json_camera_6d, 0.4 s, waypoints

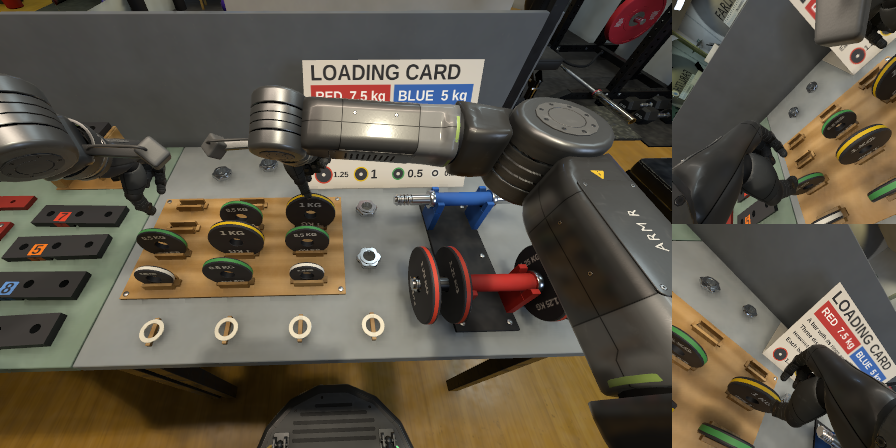R -56 -80 544, 15 60 78, -2 -79 61, 18, tips 15 24 125, 15 70 125, 6 44 74, -10 40 66, -22 39 59. L -305 -45 459, -15 61 78, 3 79 -62, 19, tips 15 -23 124, 15 -70 125, 7 -44 74, -10 -40 66, -22 -39 59. Base. Head -2 47. Camera 1324, 0 -62 -79
{"right": {"position": [-0.056, -0.080, 0.544], "rotation": [-0.989, 0.111, 0.103, -0.025, -0.789, 0.613], "gripper": 0.018, "thumb": [0.015, 0.024, 0.125], "index": [0.015, 0.070, 0.125], "middle": [0.006, 0.044, 0.074], "ring": [-0.010, 0.040, 0.066], "little": [-0.022, 0.039, 0.059]}, "left": {"position": [-0.305, -0.045, 0.459], "rotation": [0.988, 0.071, 0.140, 0.030, 0.788, -0.615], "gripper": 0.019, "thumb": [0.015, -0.023, 0.124], "index": [0.015, -0.070, 0.125], "middle": [0.007, -0.044, 0.074], "ring": [-0.010, -0.040, 0.066], "little": [-0.022, -0.039, 0.059]}, "base": [0.000, 0.000, 0.000], "head": [-0.032, 0.819]}

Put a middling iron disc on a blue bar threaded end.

{"right": {"position": [-0.055, -0.052, 0.574], "rotation": [-0.988, 0.111, 0.103, -0.025, -0.789, 0.614], "gripper": 0.005, "thumb": [0.015, 0.034, 0.125], "index": [0.016, 0.063, 0.125], "middle": [0.006, 0.043, 0.074], "ring": [-0.010, 0.040, 0.066], "little": [-0.021, 0.039, 0.059]}, "left": {"position": [-0.305, -0.045, 0.459], "rotation": [0.988, 0.070, 0.139, 0.031, 0.788, -0.615], "gripper": 0.019, "thumb": [0.015, -0.023, 0.124], "index": [0.015, -0.070, 0.125], "middle": [0.007, -0.044, 0.074], "ring": [-0.010, -0.040, 0.065], "little": [-0.021, -0.040, 0.059]}, "base": [0.000, 0.000, 0.000], "head": [-0.033, 0.819]}
